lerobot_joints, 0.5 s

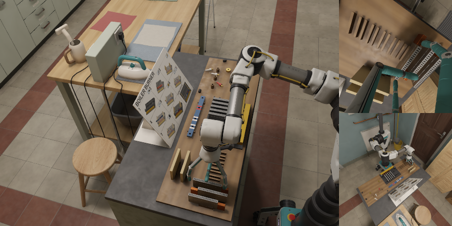R joints 107 17 -99 105 100 -81 3, 538 63 67, 0 1 -100, 11 99 1, 133, tips 0 53 154, 72 41 200, -72 42 200. Torso joints 301. Base. Camera 486 730 1202, 19 -64 -74, -98 -20 -7
{"j1.pos": 106.8, "j2.pos": 16.8, "j3.pos": -99.2, "j4.pos": 104.9, "j5.pos": 99.8, "j6.pos": -81.4, "j7.pos": 3.0, "grip.pos": 76, "thumb_x.pos": 0.0, "thumb_y.pos": 53.1, "thumb_z.pos": 154.3, "index_x.pos": 71.6, "index_y.pos": 41.4, "index_z.pos": 199.8, "middle_x.pos": -71.8, "middle_y.pos": 41.5, "middle_z.pos": 199.7, "t1.pos": 300.5, "forward.pos": 0.0, "left.pos": 0.0, "turn_left.pos": 0.0}

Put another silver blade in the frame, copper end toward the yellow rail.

{"j1.pos": 106.7, "j2.pos": 16.8, "j3.pos": -99.3, "j4.pos": 104.9, "j5.pos": 99.7, "j6.pos": -81.3, "j7.pos": 3.0, "grip.pos": 70, "thumb_x.pos": 0.0, "thumb_y.pos": 53.0, "thumb_z.pos": 154.5, "index_x.pos": 62.9, "index_y.pos": 36.5, "index_z.pos": 202.2, "middle_x.pos": -63.4, "middle_y.pos": 36.7, "middle_z.pos": 202.1, "t1.pos": 300.5, "forward.pos": 0.0, "left.pos": -0.1, "turn_left.pos": 0.0}
